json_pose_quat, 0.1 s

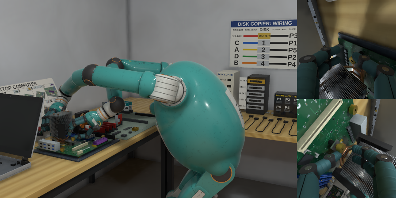R 498 193 65, 81 22 -55, 39 49 78, 20, tips 0 -19 145, 12 18 147, -12 18 147. L 625 159 66, 5 75 -65, -35 -60 -72, 22, tips 0 20 145, 12 -19 147, -12 -19 146. Base. Camera -86 1540 500, 17 -97 -19, -98 -18 -1
{"right": {"position": [0.498, 0.193, 0.065], "rotation": [0.356, 0.393, 0.787, 0.316], "gripper": 0.020, "thumb": [0.000, -0.019, 0.145], "index": [0.012, 0.018, 0.147], "middle": [-0.012, 0.018, 0.147]}, "left": {"position": [0.625, 0.159, 0.066], "rotation": [0.413, -0.893, 0.172, 0.050], "gripper": 0.022, "thumb": [0.000, 0.020, 0.145], "index": [0.012, -0.019, 0.147], "middle": [-0.012, -0.019, 0.146]}, "base": [0.000, 0.000, 0.000]}

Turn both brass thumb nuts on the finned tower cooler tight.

{"right": {"position": [0.491, 0.205, 0.066], "rotation": [0.356, 0.392, 0.787, 0.317], "thumb": [0.000, -0.018, 0.146]}, "left": {"position": [0.613, 0.162, 0.067], "rotation": [0.413, -0.893, 0.172, 0.048], "index": [0.012, -0.019, 0.146], "middle": [-0.012, -0.018, 0.146]}, "base": [0.000, 0.000, -0.001]}
